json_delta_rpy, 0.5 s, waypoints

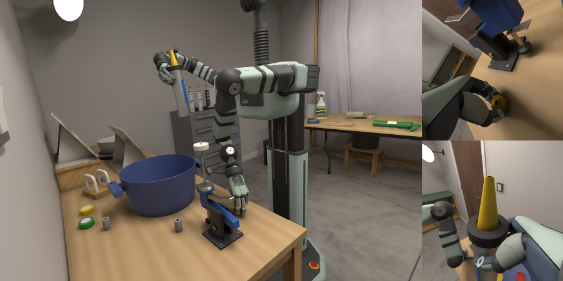R 402 -152 482, -39 66 -64, 87 50 -1, 46, tips 13 9 104, 17 68 105, 3 68 106, -11 64 102. L 388 172 13, -1 1 -100, -35 -94 0, 18, tips 12 -24 104, 21 -56 106, 4 -53 105, -8 -35 48. Base. Camera 801 684 433, -53 -82 -24, -82 56 -10

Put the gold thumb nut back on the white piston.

{"right": {"position": {"x": -0.3, "y": 0.1, "z": 0.6}, "rotation": {"roll": 0.0, "pitch": -0.2, "yaw": 0.6}, "grip": 0.39, "thumb": {"thumb_x": 1.3, "thumb_y": 23.0, "thumb_z": -4.0}, "index": {"index_x": 0.0, "index_y": -11.3, "index_z": -1.3}, "middle": {"middle_x": -0.2, "middle_y": -8.5, "middle_z": -2.3}, "ring": {"ring_x": 0.2, "ring_y": -2.7, "ring_z": -0.3}}, "left": {"position": {"x": 0.5, "y": -0.7, "z": 32.3}, "rotation": {"roll": -0.1, "pitch": -0.2, "yaw": -0.7}, "grip": 0.04, "thumb": {"thumb_x": 2.2, "thumb_y": -20.9, "thumb_z": -7.0}, "index": {"index_x": -2.0, "index_y": 13.0, "index_z": -4.0}, "middle": {"middle_x": -0.1, "middle_y": 7.4, "middle_z": -2.9}, "ring": {"ring_x": 0.0, "ring_y": -1.0, "ring_z": -1.0}}, "base": {"forward": -0.1, "left": 0.1, "turn_left": 0.0}}
